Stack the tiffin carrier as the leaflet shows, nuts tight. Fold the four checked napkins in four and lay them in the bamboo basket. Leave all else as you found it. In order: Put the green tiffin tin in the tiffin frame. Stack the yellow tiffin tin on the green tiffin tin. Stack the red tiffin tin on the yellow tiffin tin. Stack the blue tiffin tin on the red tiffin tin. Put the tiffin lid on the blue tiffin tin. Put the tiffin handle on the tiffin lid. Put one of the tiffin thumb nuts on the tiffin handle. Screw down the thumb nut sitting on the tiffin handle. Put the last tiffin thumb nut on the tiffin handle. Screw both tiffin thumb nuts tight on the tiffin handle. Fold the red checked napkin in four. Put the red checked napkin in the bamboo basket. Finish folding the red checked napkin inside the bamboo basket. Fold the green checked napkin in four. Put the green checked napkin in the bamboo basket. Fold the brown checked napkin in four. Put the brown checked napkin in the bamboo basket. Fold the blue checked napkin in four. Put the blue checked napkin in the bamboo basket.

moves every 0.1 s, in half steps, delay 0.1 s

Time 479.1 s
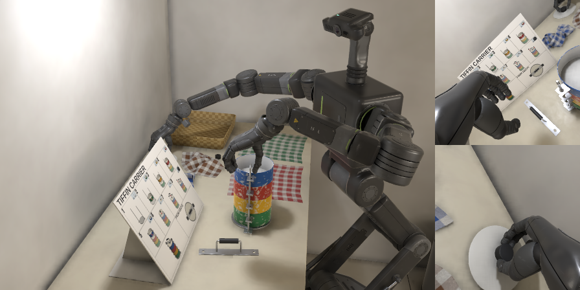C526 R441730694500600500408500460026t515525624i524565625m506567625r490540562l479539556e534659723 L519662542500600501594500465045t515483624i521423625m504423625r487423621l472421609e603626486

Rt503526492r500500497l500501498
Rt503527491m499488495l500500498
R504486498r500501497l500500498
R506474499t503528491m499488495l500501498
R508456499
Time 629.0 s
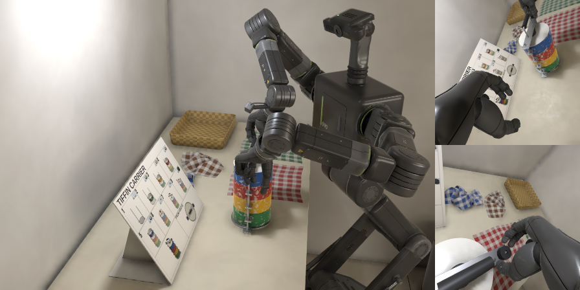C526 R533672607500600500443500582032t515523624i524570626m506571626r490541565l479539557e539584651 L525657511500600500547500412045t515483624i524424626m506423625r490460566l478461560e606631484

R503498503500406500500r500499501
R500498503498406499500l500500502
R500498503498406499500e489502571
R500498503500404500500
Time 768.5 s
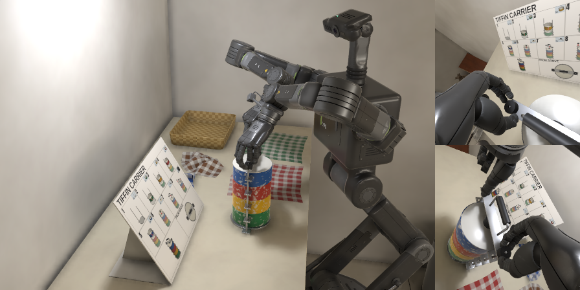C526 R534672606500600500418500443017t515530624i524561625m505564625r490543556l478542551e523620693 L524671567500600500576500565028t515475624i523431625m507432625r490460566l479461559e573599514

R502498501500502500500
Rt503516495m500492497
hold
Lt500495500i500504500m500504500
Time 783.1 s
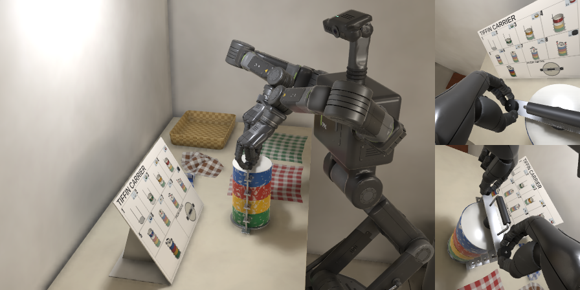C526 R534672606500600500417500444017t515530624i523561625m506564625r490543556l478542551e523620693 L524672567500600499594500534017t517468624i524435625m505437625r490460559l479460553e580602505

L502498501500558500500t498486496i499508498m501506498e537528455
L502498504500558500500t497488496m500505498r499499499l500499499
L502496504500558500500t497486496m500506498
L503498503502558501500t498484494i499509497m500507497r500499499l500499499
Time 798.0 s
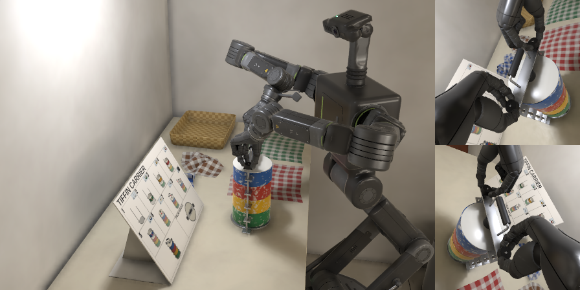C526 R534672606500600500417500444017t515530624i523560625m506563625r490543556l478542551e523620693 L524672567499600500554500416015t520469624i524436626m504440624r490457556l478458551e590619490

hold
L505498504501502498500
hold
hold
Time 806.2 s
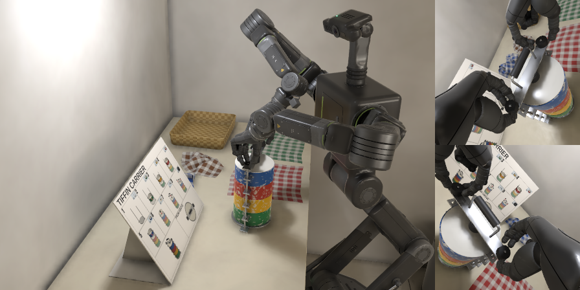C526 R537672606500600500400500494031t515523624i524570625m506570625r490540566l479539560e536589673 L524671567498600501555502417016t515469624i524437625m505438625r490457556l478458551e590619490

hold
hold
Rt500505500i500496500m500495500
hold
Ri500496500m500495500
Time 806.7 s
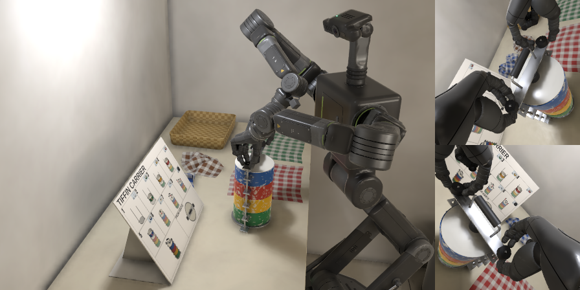C526 R537672606500600500400500494027t515525624i524569625m506568626r490540566l479539560e536589673 L524671567498600501555502417016t515469624i524437625m505438625r490457556l478458551e590619490

Rt500501500i500501500m500495500
Rt500499500m500495500
Rm500495500
Rt501506499i499496500m500497499
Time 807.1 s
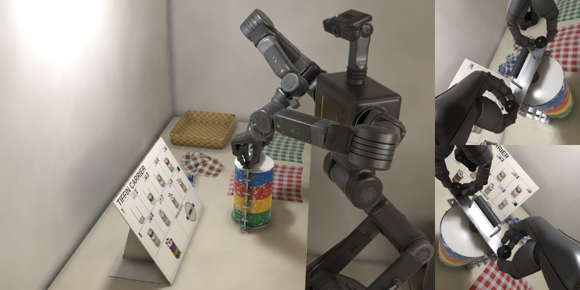C526 R537672606500600500400500494024t515526624i524569625m506562626r490540566l479539560e536589673 L524671568498600501555502417016t515469624i524437625m505438625r490457556l478458551e590619490

Rt501515496i499492498m500494496r500500497l500500498
Rt501517495i499491498m500494496
Rt502517495i499492498m500492496r500500497l500500497
R502498501500502500500t502519494i499490497m499490495r500500497l501500497
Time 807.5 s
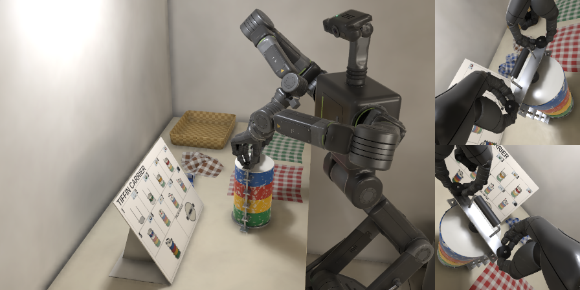C526 R537672606499600500400499494021t515529624i523567625m506562625r490540564l479540558e536589673 L524671567498600501555502417016t514469624i524437625m505438625r490457556l478458551e590619490

R502498501500506500500t502522493i499488497m499488495r500500497
R502498501500510500500t502523492r500500497l501501498
R503498500500516500500t503524492i499487496m500487494r500500497l500500498
R504498501501520498500t504525491i498487496m500486494l500500498
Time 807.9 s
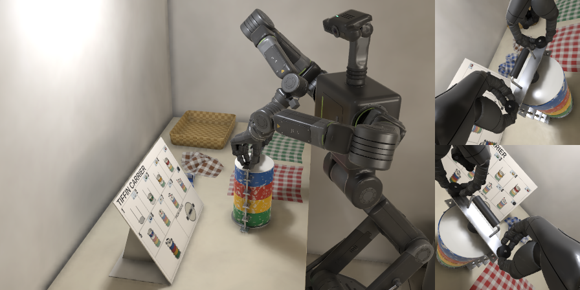C526 R537672606499600500400499499019t514530624i524566625m506562625r490540560l479540555e537588671 L524671567498600501555501417016t514469624i524438625m505438625r490457556l478458551e590619490

R504498501500520497500i498487496r500501497l500500498
R502498501498520499500t505528489i498486496m499484493l500501498
R502498501500520500500t505529489e508492481
R502498501500520500500t507530488i498487496m499483492r499501499l500501499
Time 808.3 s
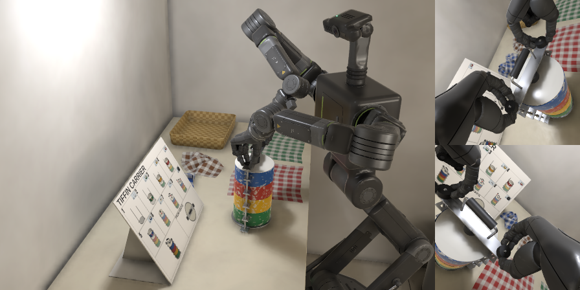C526 R537672606499600499401499512018t512530624i523564625m506562625r490541557l479540552e538587668 L524672567498600501555501417016t514469624i524438625m505438625r490457556l478458551e590619490

R502498501500522500500t508532487i498486495m499482491l500501499
R502498501498522499500m499481491r499501499
R502498501500522497500r500501499
R502498501501518498500t511532487 Lt498485495i497514495
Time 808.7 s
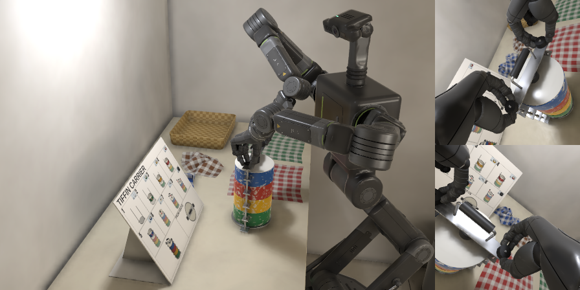C526 R537672606499600500403499526016t510531624i523562625m505562625r490542556l478542551e539587664 L524671567498600501555502417016t514469624i524438625m505438625r490457556l478458551e590619490

R502498501500516500500
R502498501500510500500
Rt513533486i498489496r500501500
hold
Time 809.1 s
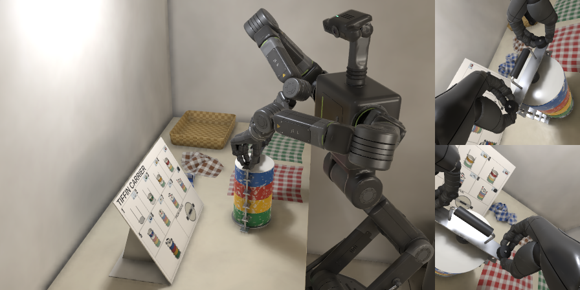C526 R537672606499600500406499534016t510531624i524561624m505562625r490542556l478542551e539586662 L524672567498600501555502417016t514469624i524438625m505438625r490457556l478458551e590619490

hold
R503498503498498499500
R503498503498494499500t514533486
R502498501498488499500
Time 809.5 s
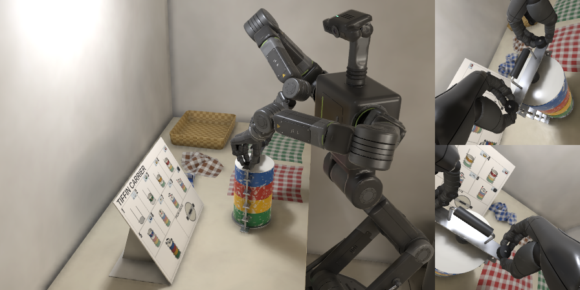C526 R537672606500600500406500533016t510531624i524562624m505561625r490543556l478542551e539587663 L524672567498600501555501417016t514469624i524438625m505438625r490457556l478458551e590619490

R502498501500484500500
R502498501500484500500 Lt499485495
R502498501500488500500
Rt512533485i498487495m500483491
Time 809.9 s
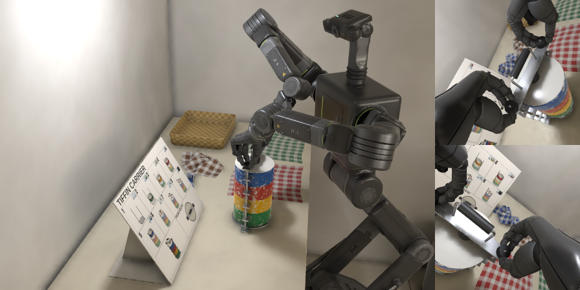C526 R537672606499600500403499523016t513531624i524562625m505561625r490543556l478542551e538587665 L524672567498600501555501417016t514469624i524438625m505438625r490457556l478458551e590619490

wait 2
Rt506517495i498493498m501491496
Rt499500500i499500500m501500500
Rt500499500i500501500m500501500
Rt500498500i500501500m499502500
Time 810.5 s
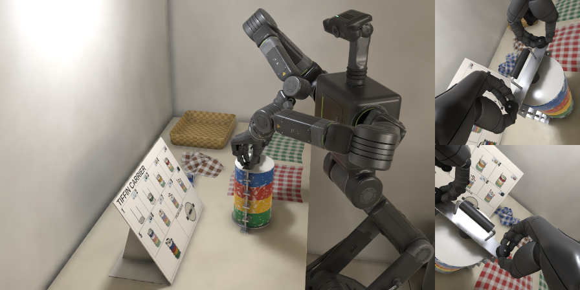C526 R537672606499600500402499521019t513529624i524564625m505561626r490543556l478542551e538587666 L524672567498600501555501417016t514469624i524438625m505438625r490457556l478458551e590619490

Rt501498500i500502500m499502500
Rt501498500i500502500m500503500
Rt501495500i500505500m501507500r500498503l500499501
Rt501497500i500505500m501507499r500497504l501498505
Ri500503500m502505499r500498507l500499504
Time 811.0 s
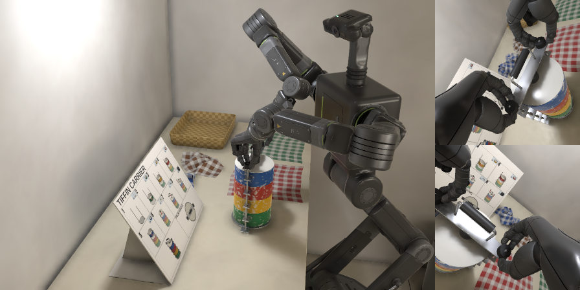C526 R537672606500600500402500522027t514525624i524568625m505567626r490542558l478541552e538587666 L524672567498600501555501417016t514469624i524438625m505438625r490457556l478458551e590619490

Rm501501500l500499503
R503498503500492500500i500498500m501499500r500500504l500500502
R503498503500480500500
R503498503500464500500i500499500r500500502l500500502
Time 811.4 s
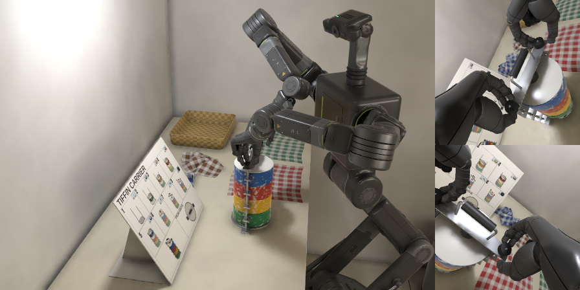C526 R537672606500600500402500518030t514524624i524570625m506570625r490540564l478540556e538587667 L524672567499600501556501417016t515469624i524438625m505438625r490457556l478458551e590619490

R500500503500450500500m500499500r500500502e492510551
R500498503500438500500l500500502
R500498503500434500500
R503498503497440500500
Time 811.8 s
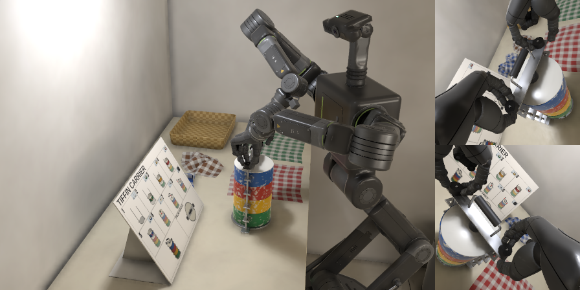C526 R537672606500600501401500484030t514524624i524569625m506569625r490540566l478540558e536591678 L524672567499600501555501417016t515469624i524438625m505438625r490457556l478458551e590619490

R503498503497452500500
R504498501500470500500l501499501
R503498500500486500500
R503498500
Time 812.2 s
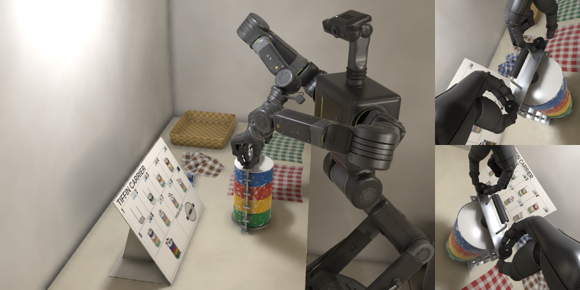C526 R537672606500600500410500456030t514524624i524569625m506569625r490540566l479539559e534595686 L524672568499600500555501417016t515469624i524438625m505438625r490457556l478458551e590619490

hold
Rm500499500
Rt501502500i500498500m500500501
Rt501505500i500496500m500500501
Ri500496500m500500499
Rt500504500i500496500m500500499
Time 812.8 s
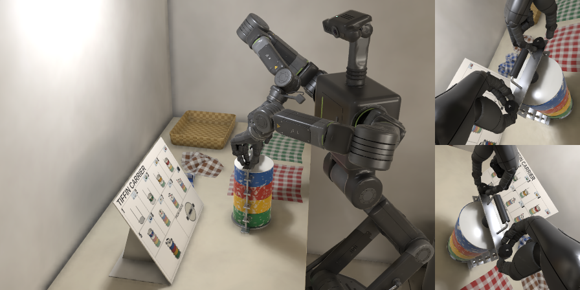C526 R537672606500600500410500456026t515527624i524567625m506570626r490540566l479539560e534595687 L524672567499600501555501417016t515469624i524438625m505438625r490457556l478458551e590619490

Rt500504500i500495500
Ri500501500
Rt500503500
Rt500504500
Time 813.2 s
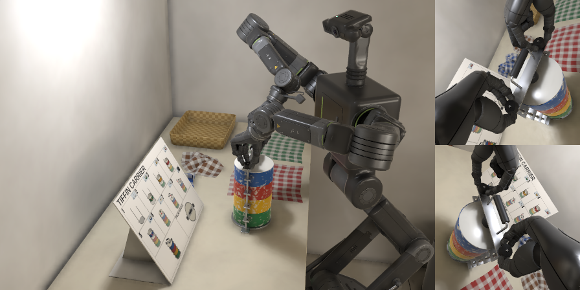C526 R537672606500600500410500456021t515532624i524566625m506570625r490540566l479539560e534595687 L524672567499600501555501417016t515469624i524438625m505438625r490457556l478458551e590619490

hold
Rt500504500
Rt500502500i499498500m500499500
Rt501508497i499494499m500495499r500500498l500500498
Rt501515494i499491498m500491497r500500497
Rt502518493i499490497m499490497l501500497
Rm499490496r500500497l501501497
Rr500500497
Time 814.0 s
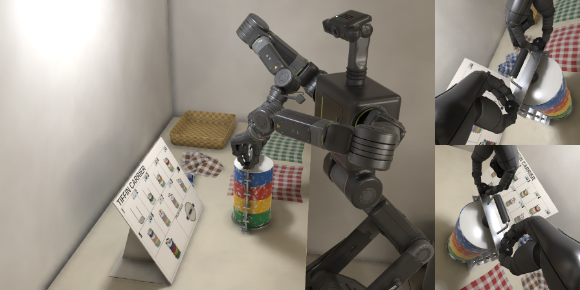C526 R537672606500600500410500456016t515536624i524564625m506569625r490540562l479539556e534595687 L524672567499600501556501417016t515469624i524438625m505438625r490457556l478458551e590619490

Rm500490497r500500497l500500498
Rr500500497l500500498
hold
Rr500501497l500501498
Lt499492498i498507498m501503499
Lt499500500i500501500m500501500
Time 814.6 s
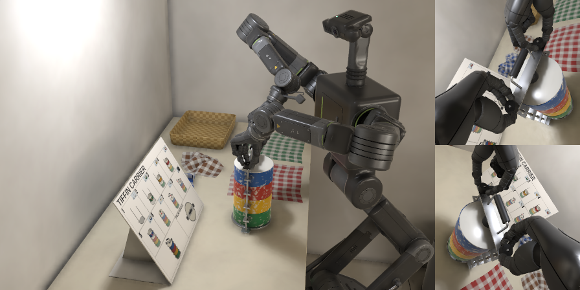C526 R537672606500600500410500456016t515536624i524564625m506569625r490541558l479540553e534595687 L524672567499600501555501417017t515469624i524437625m505438625r490457556l478458551e590619490

Rr499501498l500501498 Lt500501500i500499500m500499500
Lt500502500i500499500m500498500
Lt500502500i500498500m500498500
Rt501517494r500502499 Lt500503500m500497500
Li500498499m500497500
Lm500497499
hold
